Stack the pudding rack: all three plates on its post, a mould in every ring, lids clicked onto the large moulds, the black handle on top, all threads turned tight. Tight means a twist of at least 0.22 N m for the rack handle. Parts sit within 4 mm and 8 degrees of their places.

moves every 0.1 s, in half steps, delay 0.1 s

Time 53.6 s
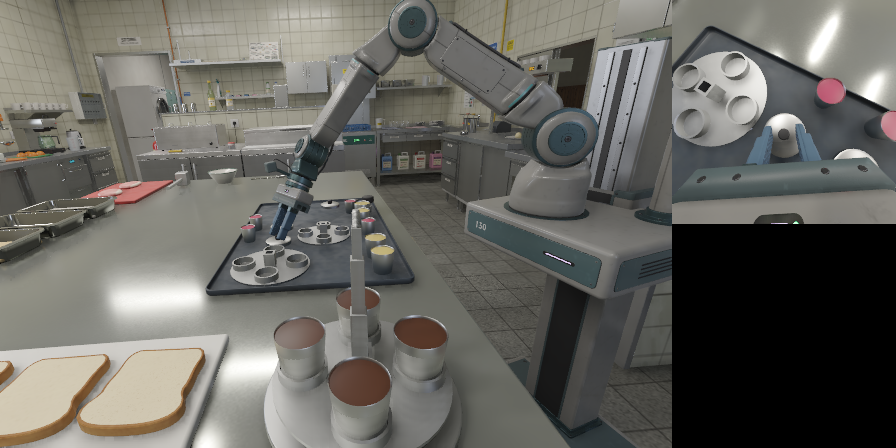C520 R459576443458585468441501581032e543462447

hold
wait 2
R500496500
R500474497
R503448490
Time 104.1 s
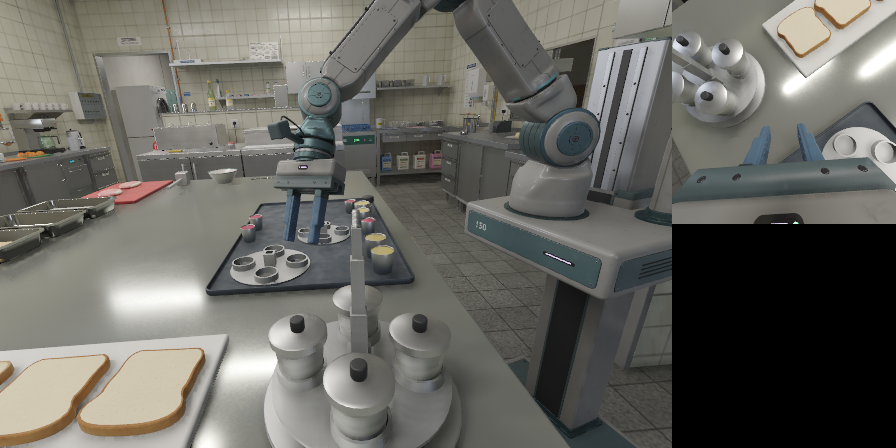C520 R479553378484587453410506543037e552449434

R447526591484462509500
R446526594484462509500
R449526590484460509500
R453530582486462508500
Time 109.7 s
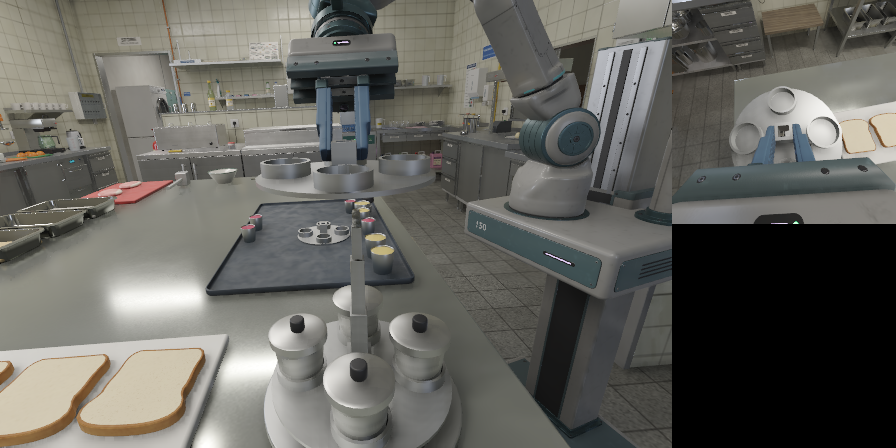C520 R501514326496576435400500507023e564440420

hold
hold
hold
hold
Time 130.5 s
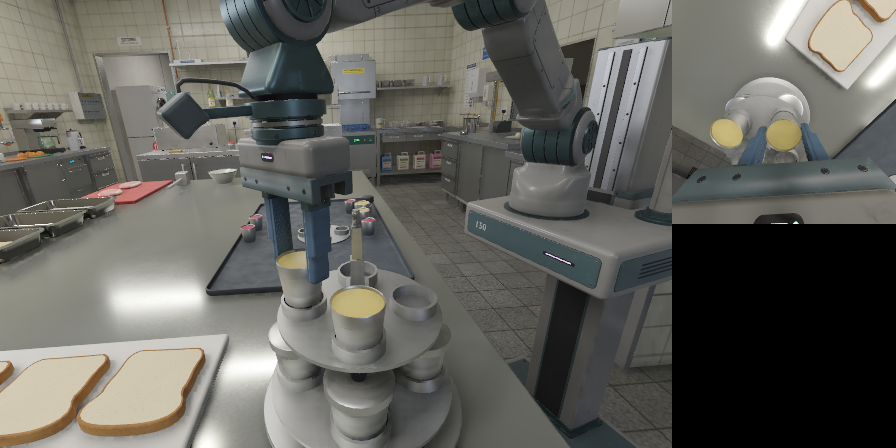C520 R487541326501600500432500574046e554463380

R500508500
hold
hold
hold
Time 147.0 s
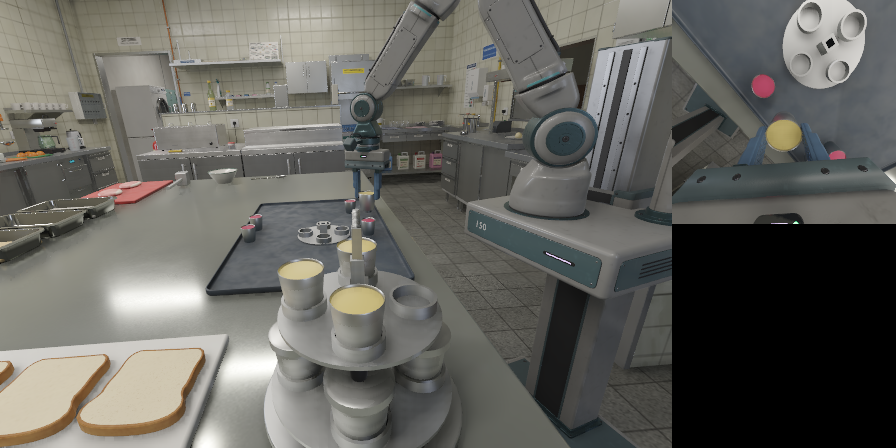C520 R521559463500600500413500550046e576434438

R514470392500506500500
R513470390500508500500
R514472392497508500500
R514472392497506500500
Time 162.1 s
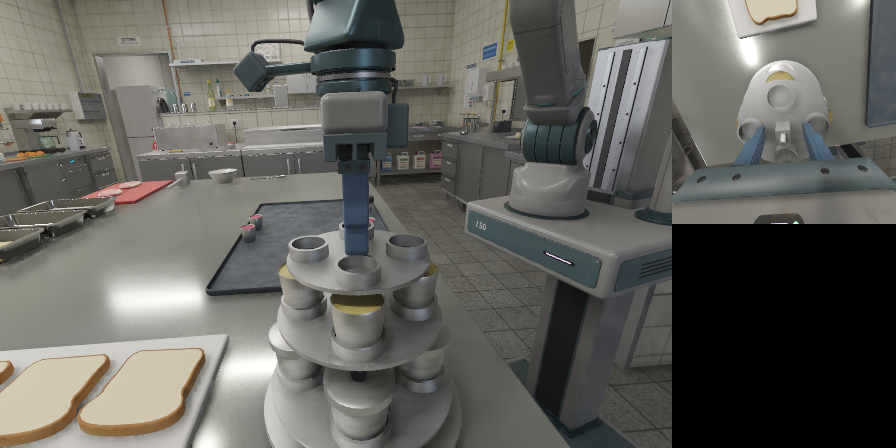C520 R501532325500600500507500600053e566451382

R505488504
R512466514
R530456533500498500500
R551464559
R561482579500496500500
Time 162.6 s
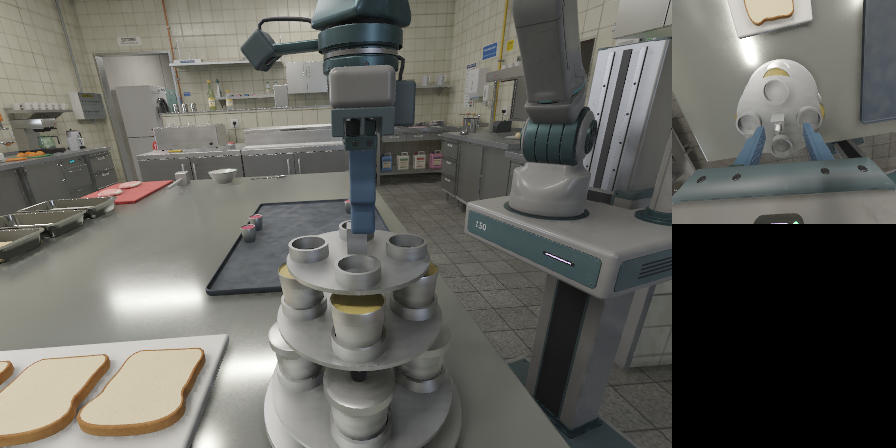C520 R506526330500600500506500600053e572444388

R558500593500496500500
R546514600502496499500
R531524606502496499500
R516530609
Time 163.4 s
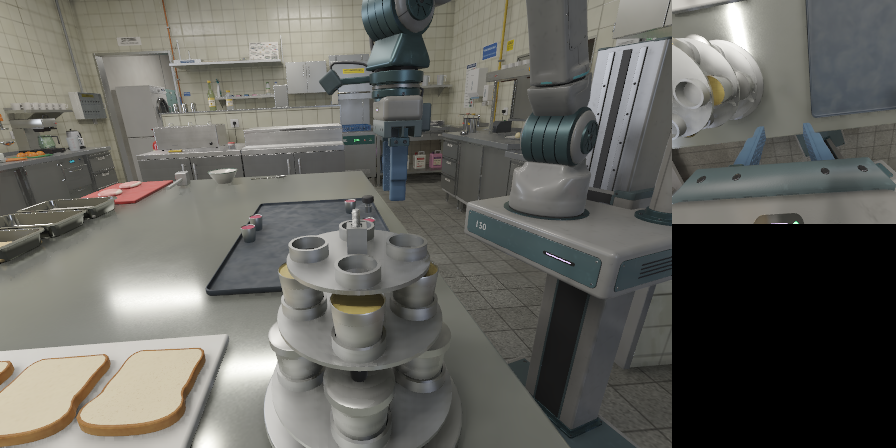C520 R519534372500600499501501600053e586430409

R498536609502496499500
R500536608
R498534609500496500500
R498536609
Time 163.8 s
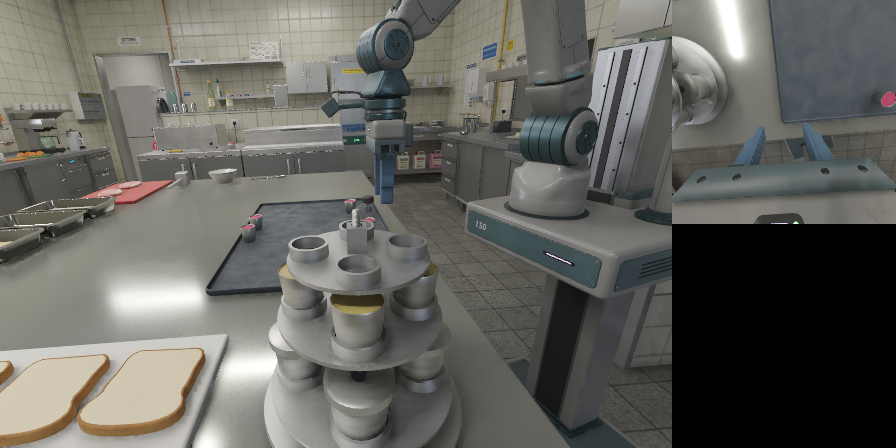C520 R519541395501600500498500600053e586430415

R500536610500496500500
R501536609
R500536608503498500500
R498536609503496500500
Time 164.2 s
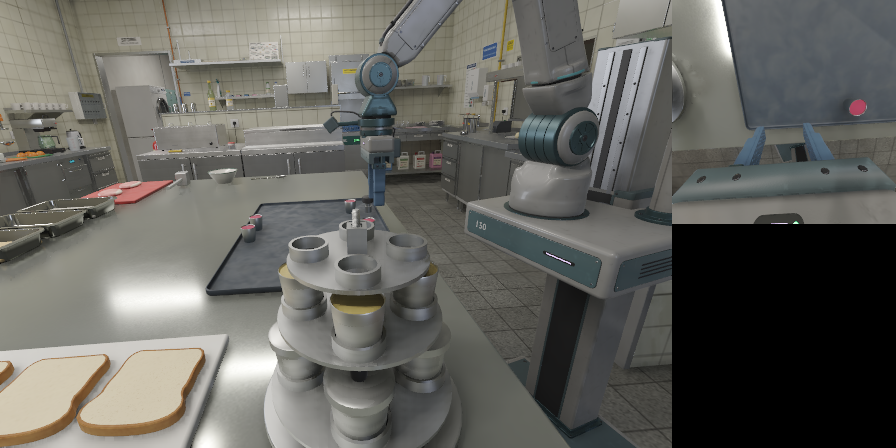C520 R519549418500600499496501600053e582430421

R500536610
R500536608500496500500
R499538603
R499542586501498502500
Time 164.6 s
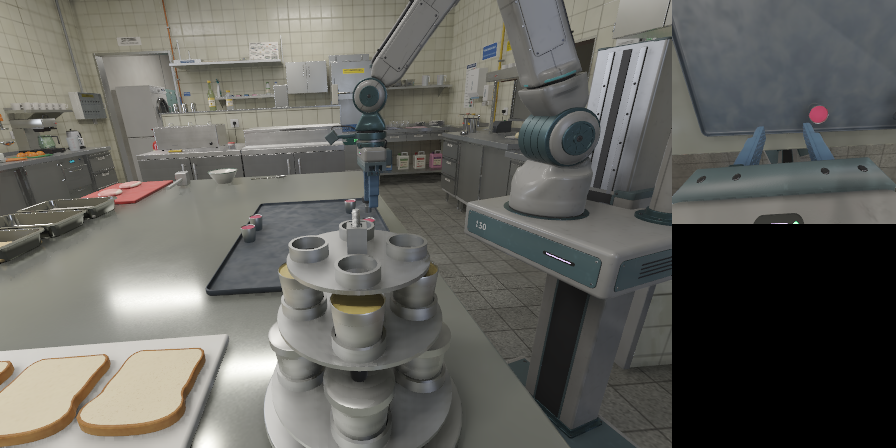C520 R519556438501600499493501600053e577432426

R499548562503498500500
R500540534
R500520514
R501504504500500500500
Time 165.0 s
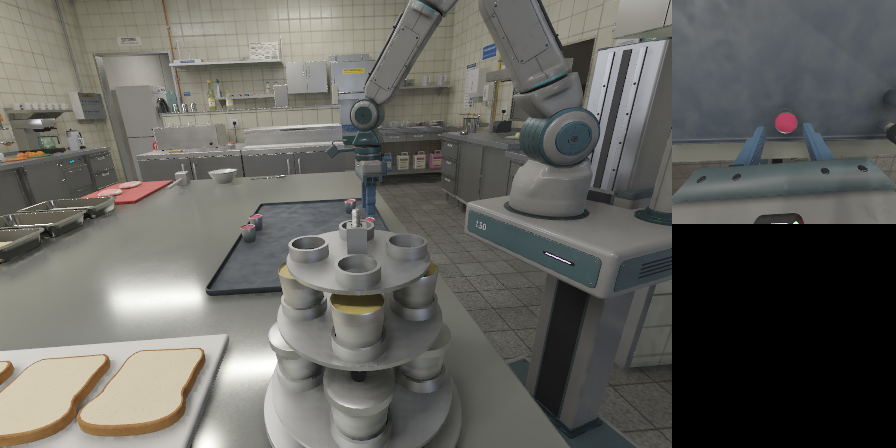C520 R519565452501600500492500600053e569436432

R502498499
hold
R499508498
R500524500
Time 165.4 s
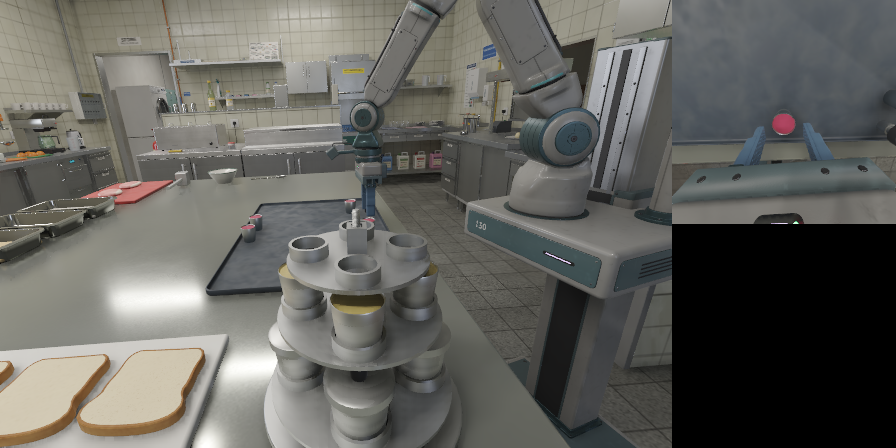C520 R519565452501600500492500600053e569437433

R500534500
R500534500
R500528500
R500520500
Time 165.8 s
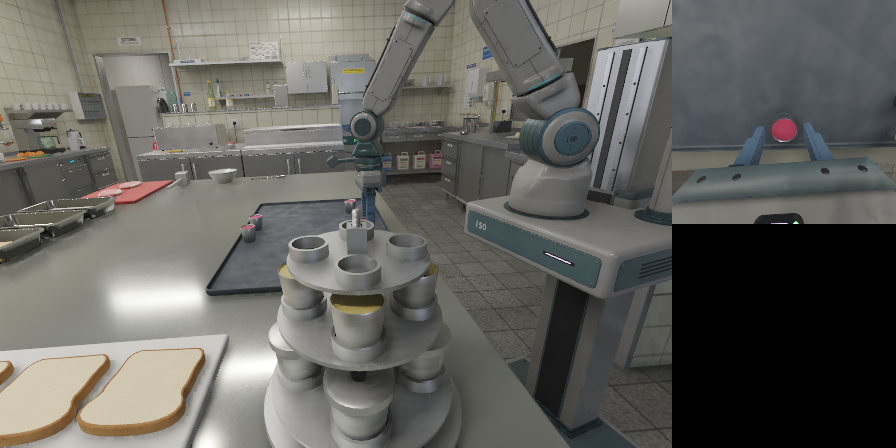C520 R519571452501600500492500600053e565439434

R500514500
hold
hold
hold
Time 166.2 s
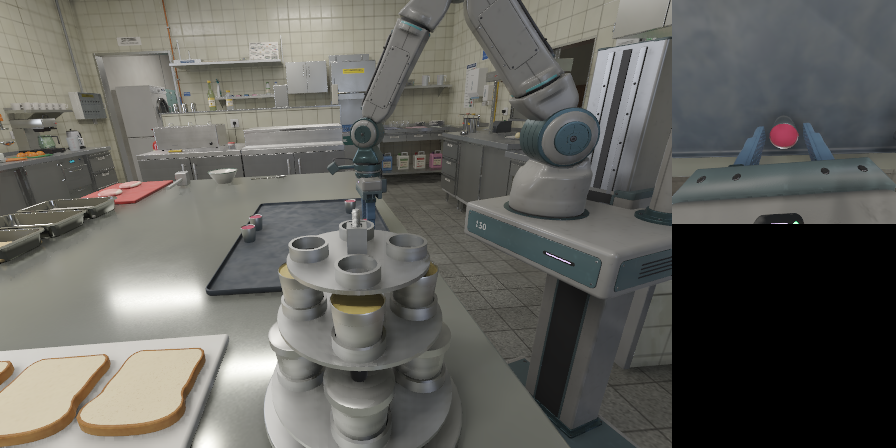C520 R519574452501600500492500600053e562441434

R500498500498500501460
R500500500498500501460
R500500500500500500460
R500500500502500499490
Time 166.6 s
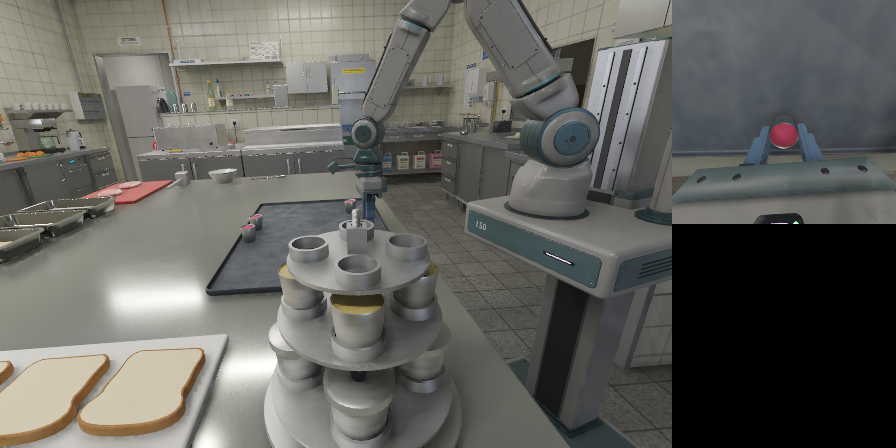C520 R519574452500600499492501600036e563441435

R499488496500500500490
R499464488500500500490
R497446468500498500500
R493438439500492500500
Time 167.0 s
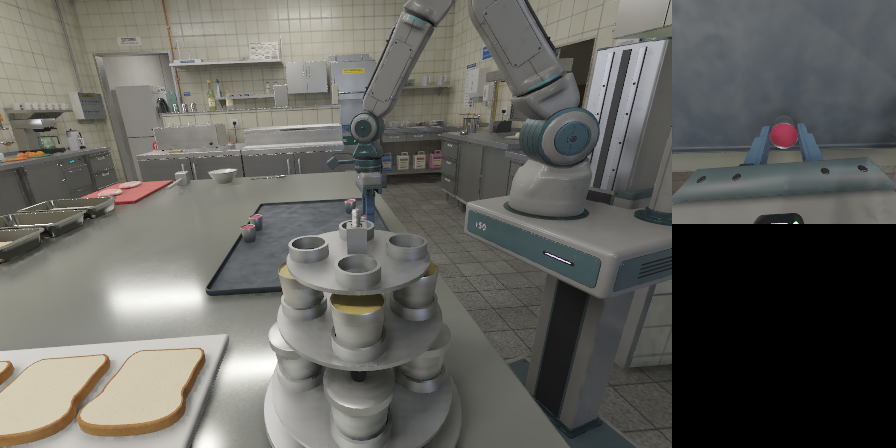C520 R519568449500600500492500600036e567438432

R490442416500490500500
R488448403500490500500
R487452399500488500500
R486454397500488500500
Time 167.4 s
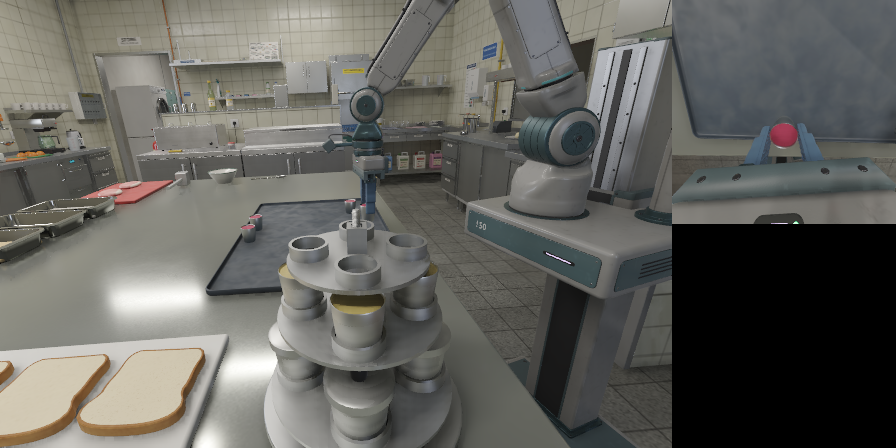C520 R516558432500600500485500599036e574434425

R486454397499490498500
R488454396499490498500
R489454398500488500500
R489454398498488501500
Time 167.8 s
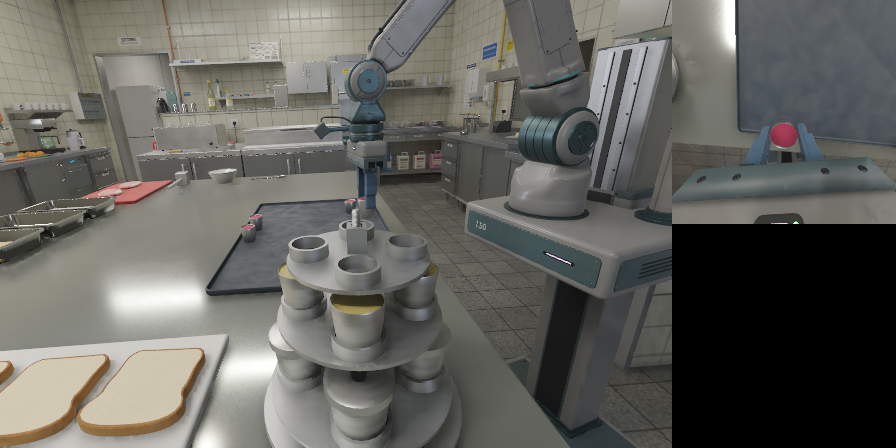C520 R513547408501600501476500597036e580431417

R487454399498490501500
R486454397499490498500
R486454397499488498500
R487456399500488500500
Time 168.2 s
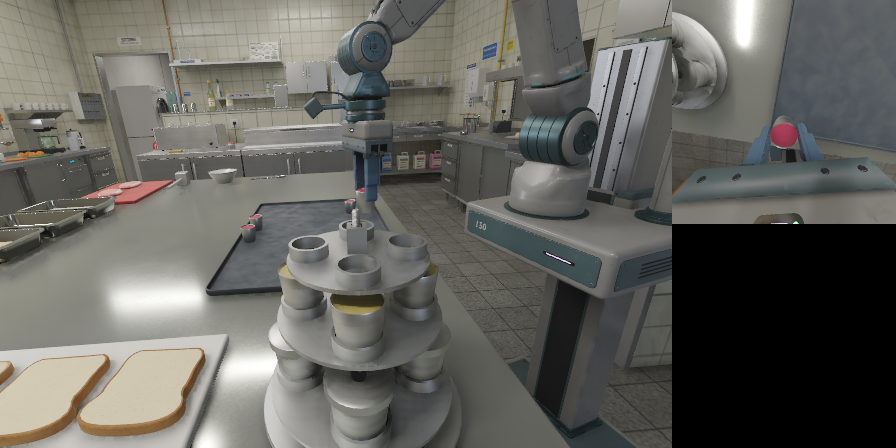C520 R510537387501600500468500595036e581432412

R487454399498488501500
R487454399498490501500
R487454399500490500500
R487454399500490500500
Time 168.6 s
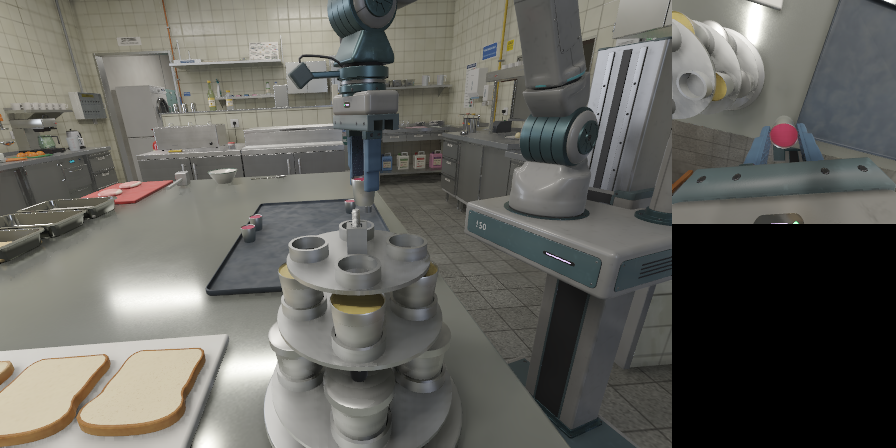C520 R508529368500600500462500592036e579433407

R489454398500488500500
R489454398498488501500
R487456399498488501500
R487456399500490500500
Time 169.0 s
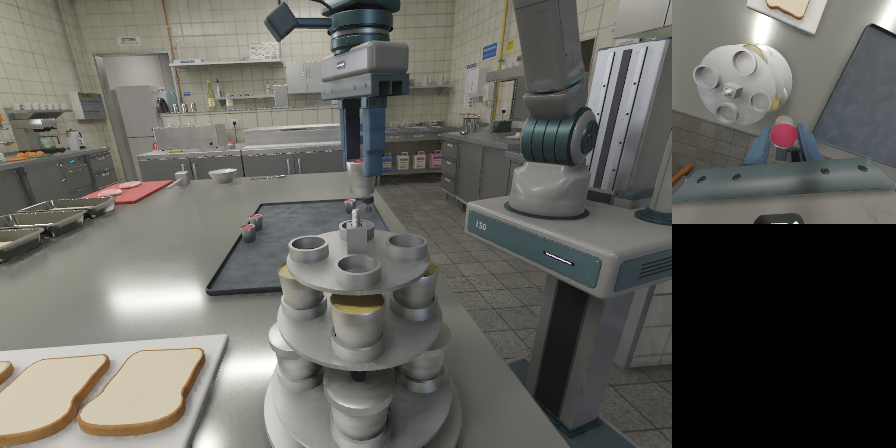C520 R505519347500600500454500589036e575438399

R486454397500490500500
R486454397500488500500
R489468405498488501500
R489490415498490501500
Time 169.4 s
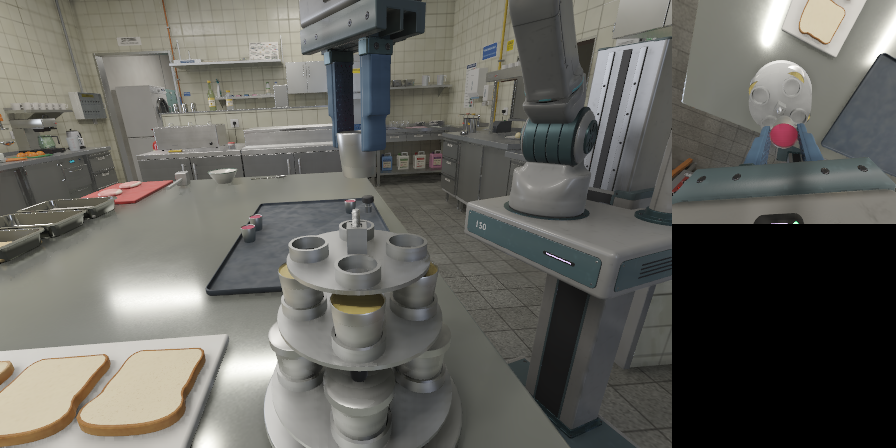C520 R502509325500600501447500585036e568447387

R491518435500492500500
R494542460
R497558482
R500562497
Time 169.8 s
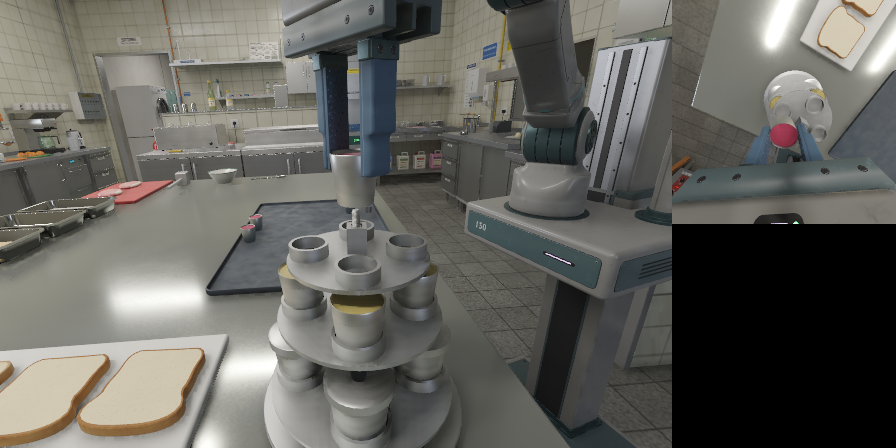C520 R500514313500600501443500582036e562458376

R500548500
R498524501
hold
hold
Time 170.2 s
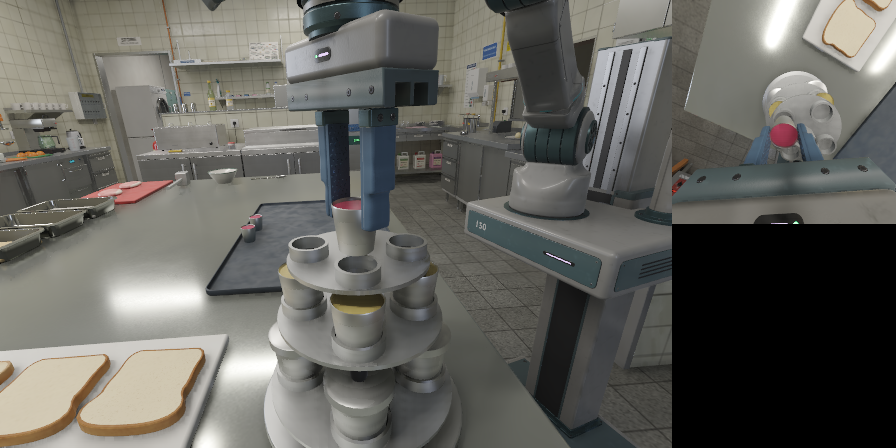C520 R500523313500600500443500582036e562459376

hold
R500508500
R502516499
R502522499
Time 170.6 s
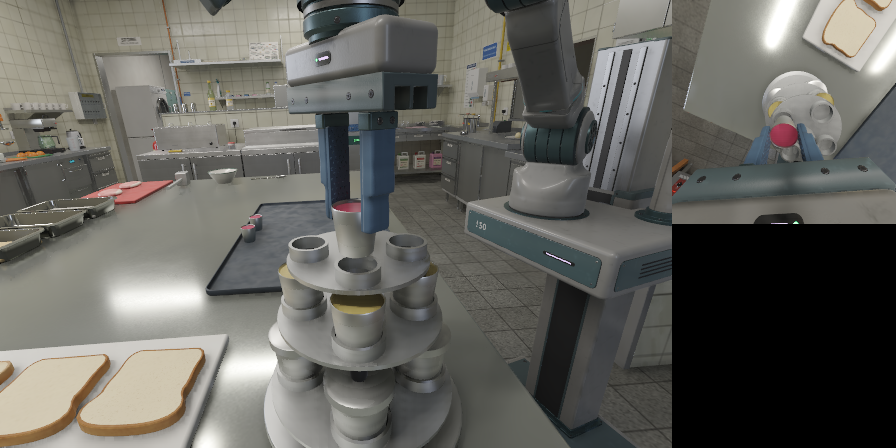C520 R500525313500600500443500582036e562459376

R500522500
R501520502
R498516501
R500508500
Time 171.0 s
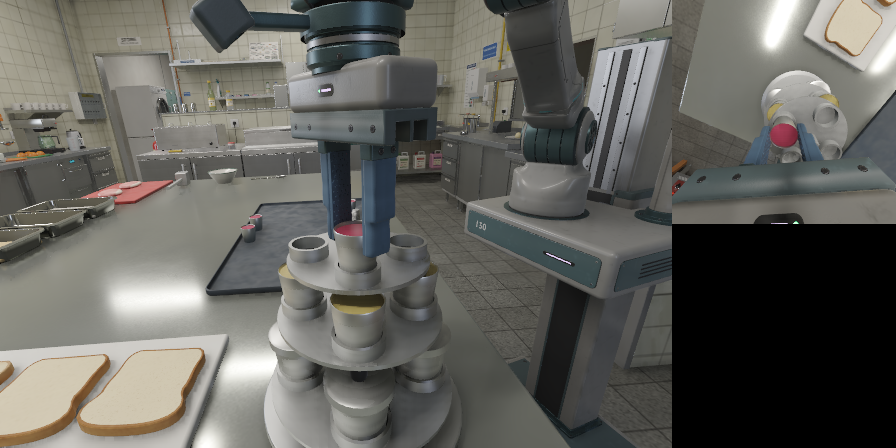C520 R500529313500600500443500582036e561459376

hold
hold
R500500500499500498517
hold
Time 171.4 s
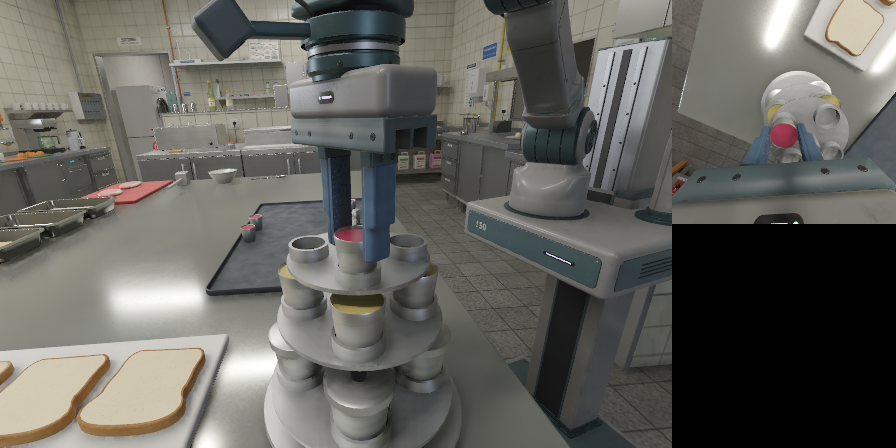C520 R501529313501600500443500582051e561459376

R498500501500500500500
R501500502
R501496502
R500474500
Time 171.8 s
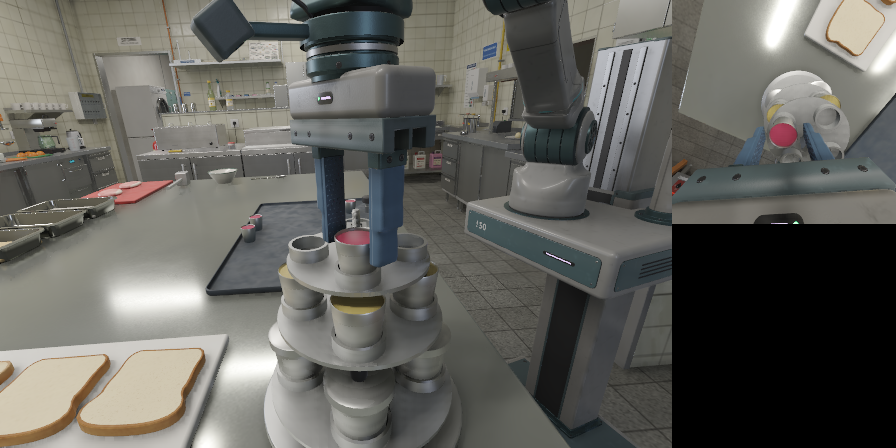C520 R501529313501600500443500582053e561459376

R498450501
R497428510
R491424521
R477448551501500502500
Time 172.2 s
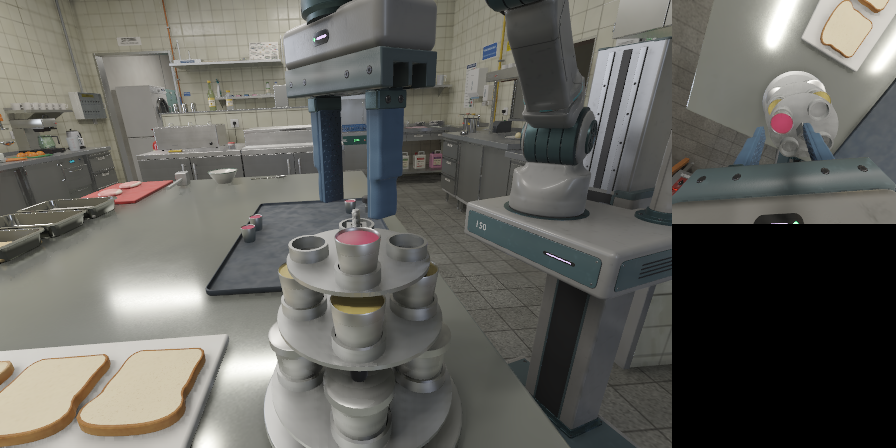C520 R500516315500600500443500582053e562457377

R464484577500502503500
R456512594500504503500
R456528597498504501500
R456536597498502501500
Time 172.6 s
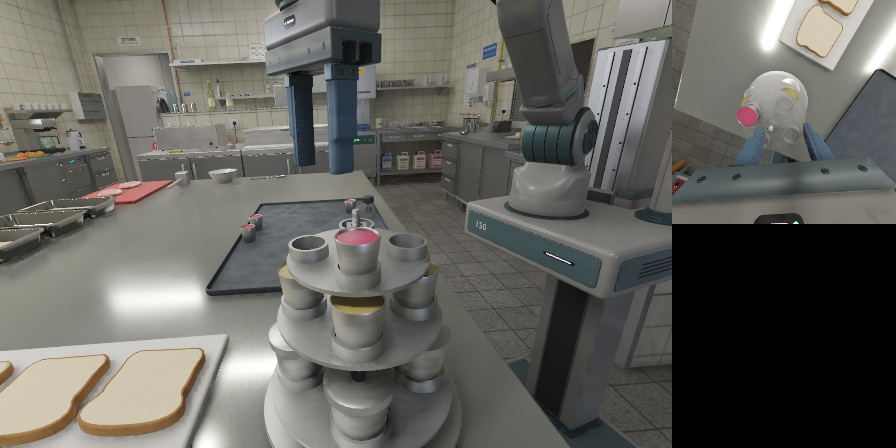C520 R492517333499600499445500584053e561451387

R456536597498502504500
R456536597
R456536597500504503500e493492535
R455536596500504503500
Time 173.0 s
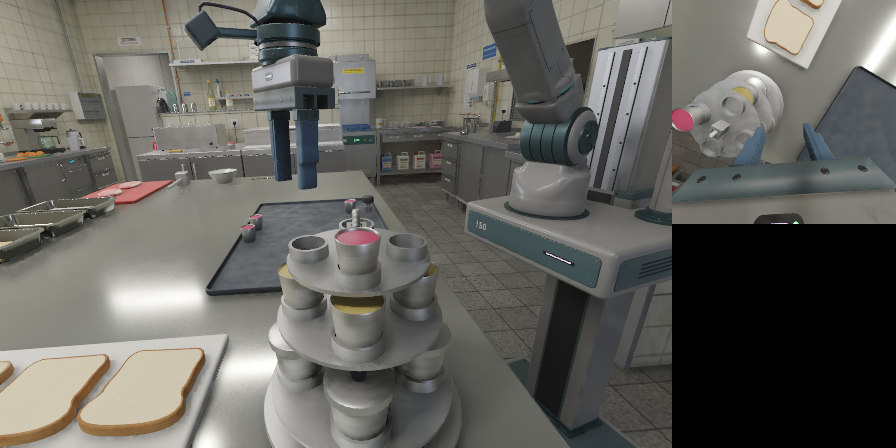C520 R482524354497600498446500584053e560448397

R456534597
R457536599500502503500
R456536597498504504500
R456536594
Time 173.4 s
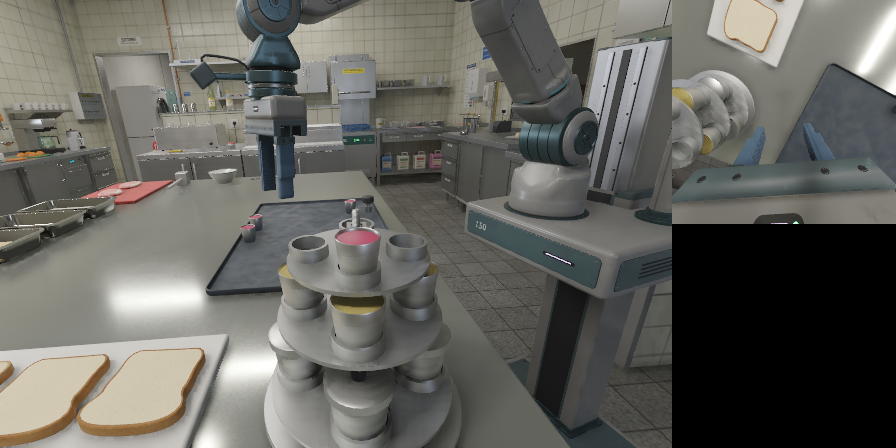C520 R473532374495600497448500586053e556448404

R456536597498502501500
R456536597500502503500
R456536597500504503500
R458534596498504504500
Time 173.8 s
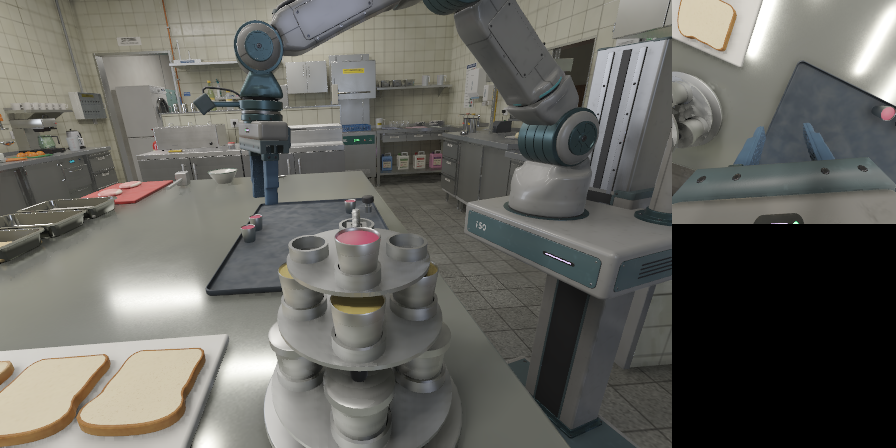C520 R466539392494600496449500586053e551451411

R456536597
R456536597500502503500
R456536597500502503500
R456536597498502504500
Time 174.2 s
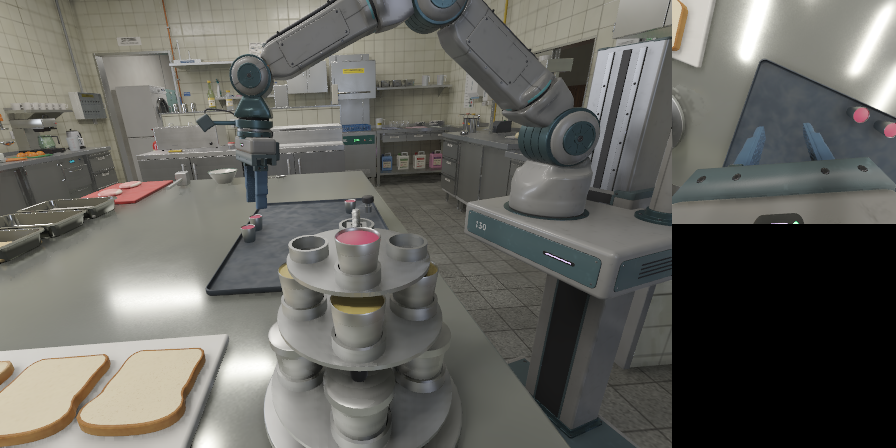C520 R455547415492600495451500587053e543458422

R456536597498504504500
R456536597
R456536594500502503500
R458538593500502503500
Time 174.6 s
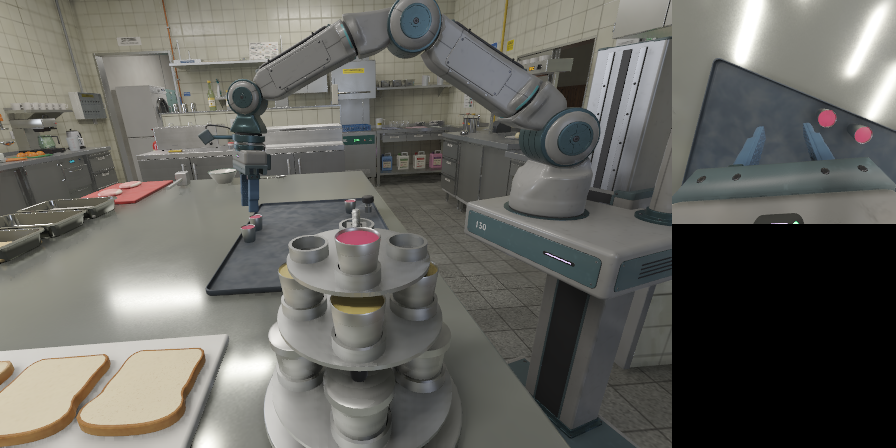C520 R446555435490599494453500588053e536468432

R462540585498504504500
R470546565
R481546543
R491530519
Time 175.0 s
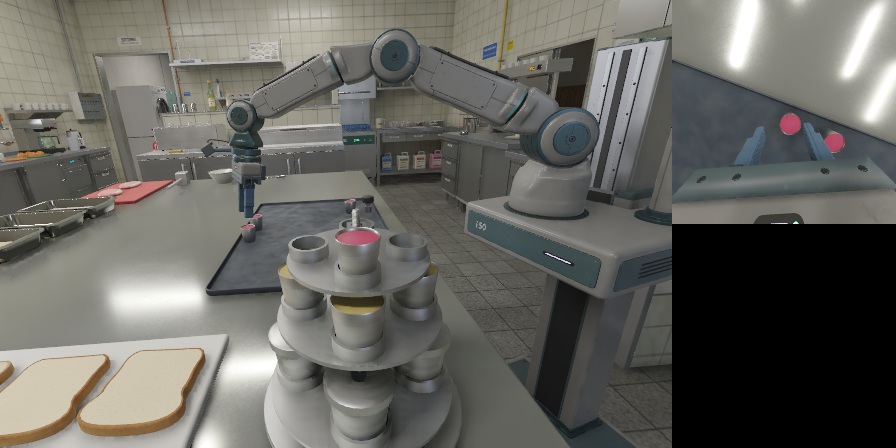C520 R440564449489599493455501589053e530480440

R496510505
hold
hold
hold
hold
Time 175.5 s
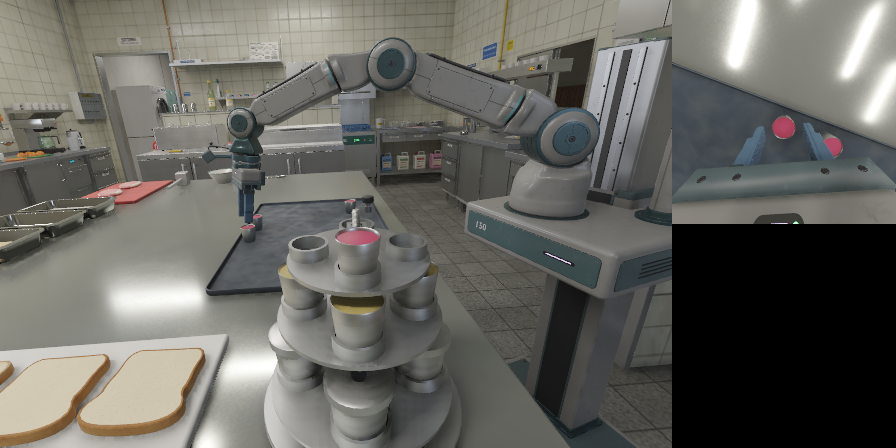C520 R440565450488599493455501589053e530481440

R503514500
R503530500
R503538500
R500532500
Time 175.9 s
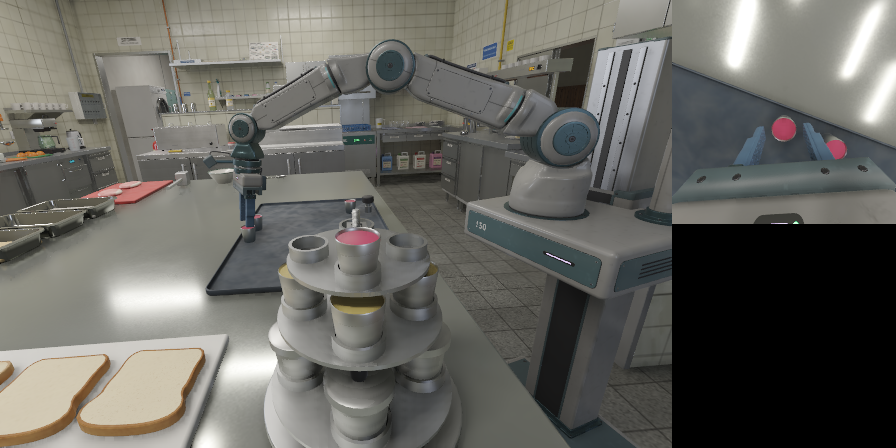C520 R440570450488599493455501589053e529483441

R500524500
R500518500
hold
hold
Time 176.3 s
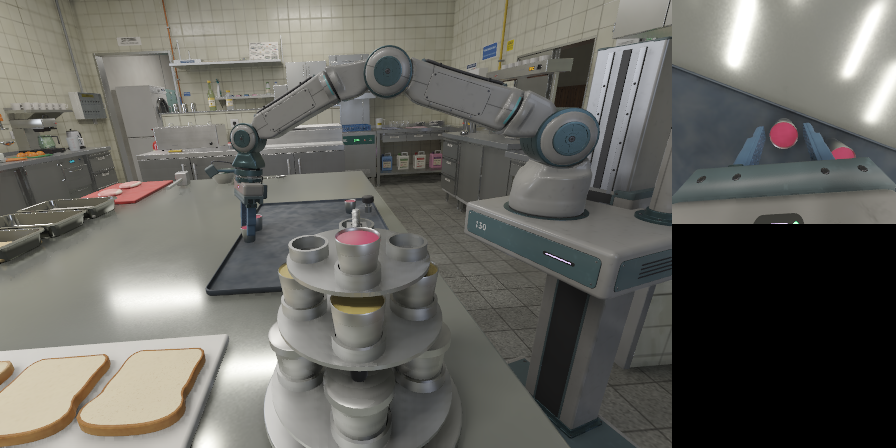C520 R440574450488599493455501589053e528485441

hold
R500500500500500500460
R500500500500500500460
R500500500500500500460
R500500500500500500490
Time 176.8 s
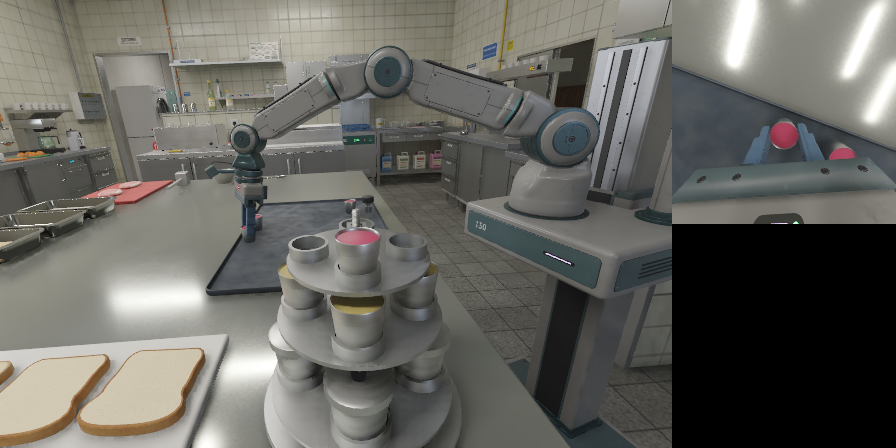C520 R440574450488599493455501589036e528485441

R502486496500500500490
R505464487500500500490
R515444465
R527440437
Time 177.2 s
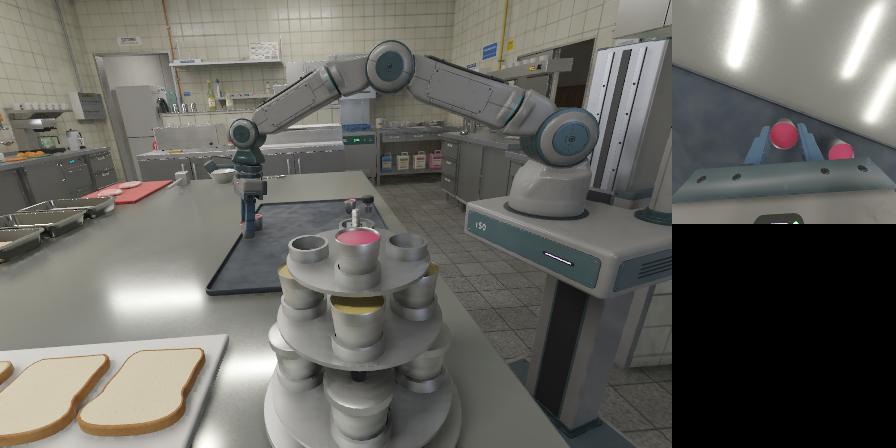C520 R441568447488599493455500589036e530479439

R537446413
R538452402
R541458398
R541460398
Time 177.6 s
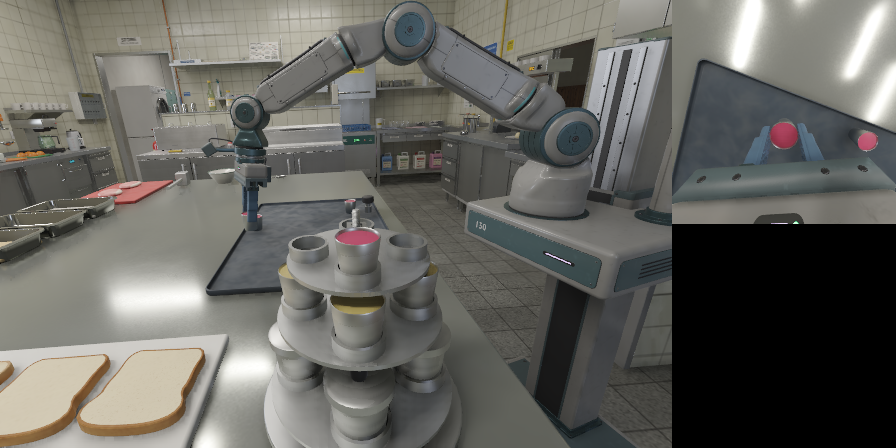C520 R449558427488599494455500589036e537465429

R542460400500498500500
R542458400
R541458398
R541458398
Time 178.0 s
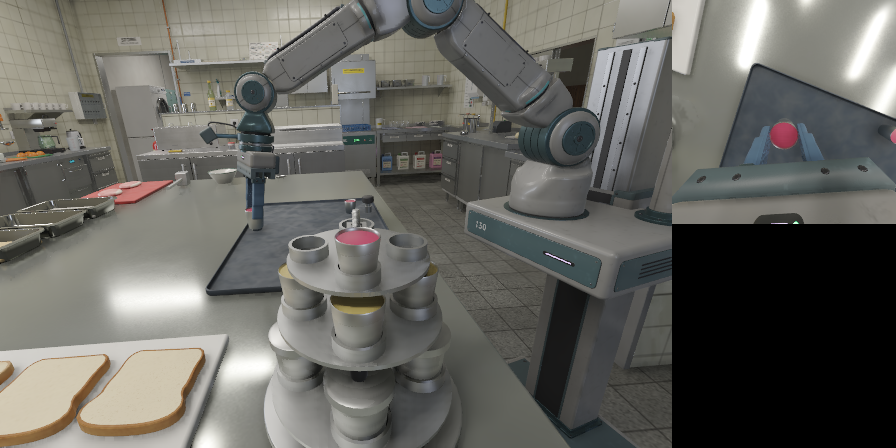C520 R457549406488599494454500589036e545456418

R541460398
R542460400499498498500
R541460398
R541458398
